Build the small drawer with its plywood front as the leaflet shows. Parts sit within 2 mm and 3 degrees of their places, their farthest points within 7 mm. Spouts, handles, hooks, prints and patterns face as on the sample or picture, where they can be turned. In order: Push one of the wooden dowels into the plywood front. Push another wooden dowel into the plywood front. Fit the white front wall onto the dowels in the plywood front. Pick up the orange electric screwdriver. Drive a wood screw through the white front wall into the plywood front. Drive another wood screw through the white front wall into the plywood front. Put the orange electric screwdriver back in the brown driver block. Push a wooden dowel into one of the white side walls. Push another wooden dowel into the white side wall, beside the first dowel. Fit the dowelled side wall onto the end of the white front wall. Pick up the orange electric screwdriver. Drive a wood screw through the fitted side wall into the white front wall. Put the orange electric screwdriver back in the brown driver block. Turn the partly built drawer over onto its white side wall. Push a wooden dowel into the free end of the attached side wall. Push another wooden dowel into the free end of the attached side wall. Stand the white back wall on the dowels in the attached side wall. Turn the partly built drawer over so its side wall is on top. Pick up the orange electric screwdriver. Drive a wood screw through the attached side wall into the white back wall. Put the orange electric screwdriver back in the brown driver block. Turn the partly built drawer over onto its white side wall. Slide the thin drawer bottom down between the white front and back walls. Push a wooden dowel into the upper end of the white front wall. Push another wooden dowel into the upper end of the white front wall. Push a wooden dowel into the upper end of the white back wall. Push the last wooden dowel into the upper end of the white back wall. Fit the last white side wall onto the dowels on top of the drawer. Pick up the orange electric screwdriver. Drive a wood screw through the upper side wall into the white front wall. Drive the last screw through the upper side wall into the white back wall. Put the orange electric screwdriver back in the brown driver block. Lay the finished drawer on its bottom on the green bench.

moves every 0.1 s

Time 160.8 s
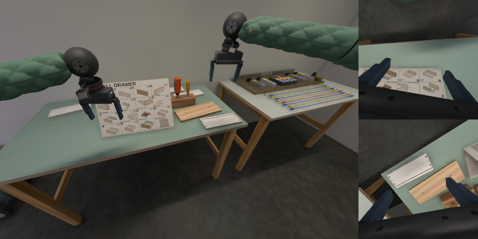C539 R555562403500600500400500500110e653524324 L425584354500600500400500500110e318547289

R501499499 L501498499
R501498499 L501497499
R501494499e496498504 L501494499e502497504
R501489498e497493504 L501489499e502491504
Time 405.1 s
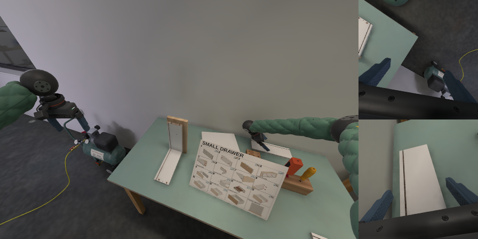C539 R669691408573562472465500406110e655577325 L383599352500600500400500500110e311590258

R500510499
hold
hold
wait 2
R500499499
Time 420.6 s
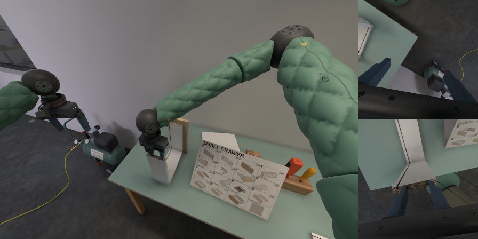C539 R475627338503600506594500465044e586518358 L385599353500600500400500500110e314591260

hold
hold
hold
hold
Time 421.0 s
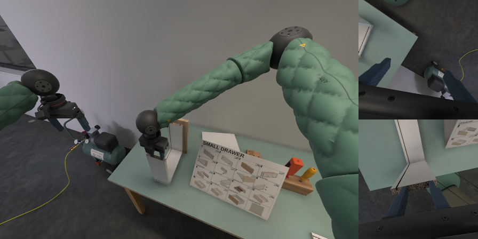C539 R475628338502600506594500465044e586519358 L384599352500600500400500500110e313590259

hold
R501502499
R501506500
R501508500
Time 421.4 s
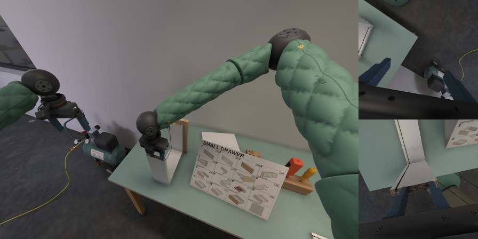C539 R475630338502600506594500465044e586520358 L384599353500600500400500500110e313590259

R501508499
R502509499
R502513500
R502515501
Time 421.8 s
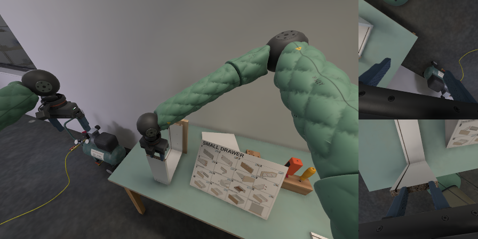C539 R475631339502600506594500465044e585522360 L384600353500600500400500500110e313591260

R501516501
R501515500
hold
hold
R502517500
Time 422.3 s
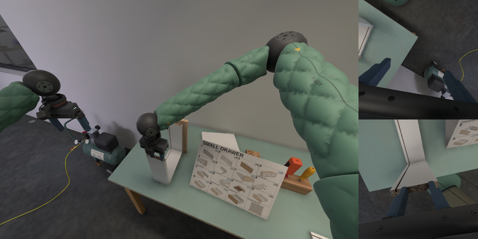C539 R475631339502600506594500465044e585522360 L384600354500600500400500500110e313591261

R502518500
R502519500
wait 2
R501510500e496506502 L506502502499498498460e502500505
R501502499e498501501 L512507506498496495460e501497507
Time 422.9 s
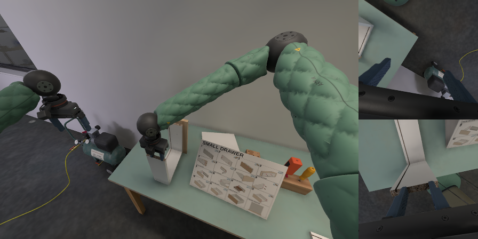C539 R475631340502600506594500465044e585522360 L384600354501600500400501500110e313591262

R502491499e501495499 L519512510497494492460e502496510
R504480498500499500500e505490497 L526516512496492490460e502497513
R509476497500495500500e510488495 L531519512495490488475e506505517
R514480496500490500500 L533521512494490487500e511520519
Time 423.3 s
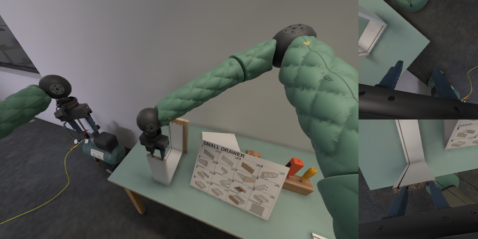C539 R477625338502600505595500468044e589517356 L395608358516599494402515487062e315589264

R519483498500486500500 L533522514493490487500
R524484501500483499500 L534524516492489487500
R527486502499481499500 L533524518492489487500
R528486502499480499500 L533524518491490487500
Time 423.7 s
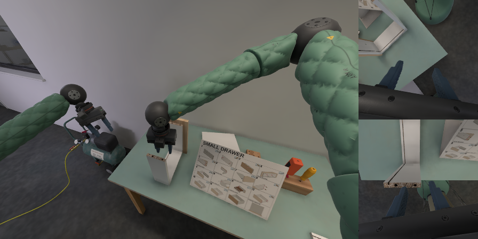C539 R485619339502600505600499492044e599514353 L408618366535593487410530470062e321602273

R527486502499481499500 L532523517491490488500
R526486500499482499500 L531522516491490488500
R526486500500481499500e528497488 L531522516490491488500
R526486501500481499500e527497487 L531522516490492489500
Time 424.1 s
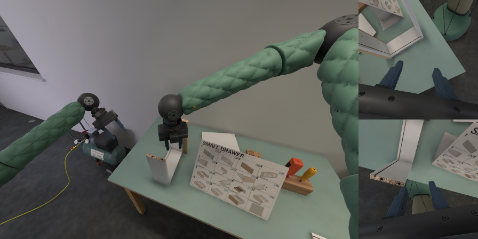C539 R496613339501600505598498520044e613512347 L421628373553582480421540453062e329615279

R527486501499481499500 L532522516489492489500
R528485502499481499500 L532522516488491489500
R527486501499482499500 L532521517488492489500
R527486501500481499500 L531522517488492489500
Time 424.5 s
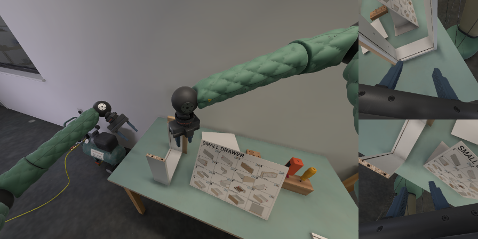C539 R506608341501600504590497543044e626511340 L432637380567570475433542438062e339627285

R527486501500481499500e527502484 L530521517488493489500
R527485501499481499500e528501483 L531522517487493489500
R527485501499481499500 L531521517487494489500
R527486501499481499500 L531521517486494490500
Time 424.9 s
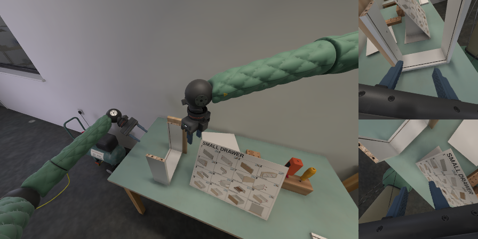C539 R517602341501600504575496566044e638511332 L445647387580553471447538425062e351639290

R527486501500481499500 L530521517486495490500
R527486502500481500500 L531521517486495490500
R527486502499481500500 L530521517486496490500
R527487501499481499500e523506480 L530520517486497490500
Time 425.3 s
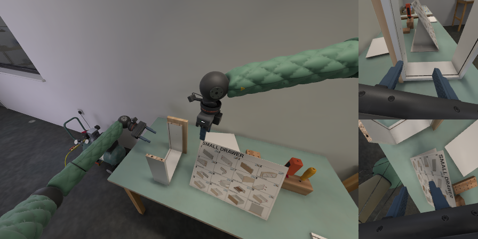C539 R527597343501600504553497584044e650514322 L457656395588534467457529414062e365648295

R527488501500481499500e521506480 L530521518485497489500
R526490501500481499500e522509481 L529520518486497490500
R527490501499481499500e524511480 L527519516486498491500
R527492501499481499500e521512481 L524517514488499492500
